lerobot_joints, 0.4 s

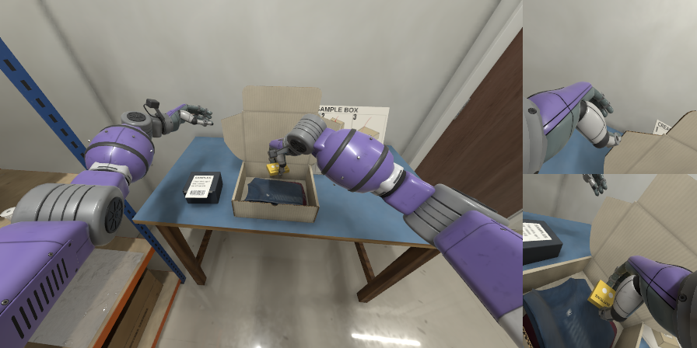R joints 85 33 -57 93 39 -70 36, 630 -111 158, 11 -1 -99, 96 24 11, 39, tips 15 18 124, 21 73 125, 4 72 125, -13 72 122. L joints 92 12 -12 30 85 -48 0, 783 116 275, 20 -92 -35, -98 -16 -14, 42, tips 15 -18 124, 21 -75 126, 4 -76 125, -12 -76 122. Torso joints 440. Base. Head -6 41. Camera 167 -9 532, 75 -8 -66, -10 -99 0
{"right_j1.pos": 84.6, "right_j2.pos": 33.4, "right_j3.pos": -57.3, "right_j4.pos": 93.1, "right_j5.pos": 38.6, "right_j6.pos": -70.2, "right_j7.pos": 35.6, "right_grip.pos": 41, "right_thumb_x.pos": 14.7, "right_thumb_y.pos": 18.1, "right_thumb_z.pos": 124.2, "right_index_x.pos": 21.2, "right_index_y.pos": 72.8, "right_index_z.pos": 125.3, "right_middle_x.pos": 3.9, "right_middle_y.pos": 72.3, "right_middle_z.pos": 125.2, "right_ring_x.pos": -13.0, "right_ring_y.pos": 71.9, "right_ring_z.pos": 121.6, "left_j1.pos": 91.9, "left_j2.pos": 12.1, "left_j3.pos": -12.4, "left_j4.pos": 30.0, "left_j5.pos": 84.9, "left_j6.pos": -47.7, "left_j7.pos": 0.2, "left_grip.pos": 44, "left_thumb_x.pos": 14.9, "left_thumb_y.pos": -18.5, "left_thumb_z.pos": 123.9, "left_index_x.pos": 20.8, "left_index_y.pos": -75.5, "left_index_z.pos": 125.5, "left_middle_x.pos": 4.4, "left_middle_y.pos": -75.7, "left_middle_z.pos": 125.4, "left_ring_x.pos": -12.2, "left_ring_y.pos": -75.7, "left_ring_z.pos": 121.6, "t1.pos": 439.9, "forward.pos": 0.0, "left.pos": 0.0, "turn_left.pos": 0.0, "pan.pos": -6.0, "tilt.pos": 40.9}

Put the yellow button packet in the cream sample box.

{"right_j1.pos": 82.5, "right_j2.pos": 33.2, "right_j3.pos": -58.9, "right_j4.pos": 90.6, "right_j5.pos": 37.4, "right_j6.pos": -70.5, "right_j7.pos": 40.5, "right_grip.pos": 26, "right_thumb_x.pos": 14.8, "right_thumb_y.pos": 36.0, "right_thumb_z.pos": 120.4, "right_index_x.pos": 20.9, "right_index_y.pos": 63.4, "right_index_z.pos": 123.5, "right_middle_x.pos": 3.5, "right_middle_y.pos": 65.7, "right_middle_z.pos": 123.4, "right_ring_x.pos": -12.8, "right_ring_y.pos": 70.3, "right_ring_z.pos": 121.4, "left_j1.pos": 91.9, "left_j2.pos": 12.1, "left_j3.pos": -12.4, "left_j4.pos": 30.2, "left_j5.pos": 84.8, "left_j6.pos": -47.7, "left_j7.pos": 0.4, "left_grip.pos": 44, "left_thumb_x.pos": 14.8, "left_thumb_y.pos": -18.7, "left_thumb_z.pos": 123.9, "left_index_x.pos": 20.8, "left_index_y.pos": -76.2, "left_index_z.pos": 125.9, "left_middle_x.pos": 4.5, "left_middle_y.pos": -75.6, "left_middle_z.pos": 125.5, "left_ring_x.pos": -12.2, "left_ring_y.pos": -76.2, "left_ring_z.pos": 121.7, "t1.pos": 439.6, "forward.pos": 0.0, "left.pos": 0.0, "turn_left.pos": 0.0, "pan.pos": -5.8, "tilt.pos": 40.9}
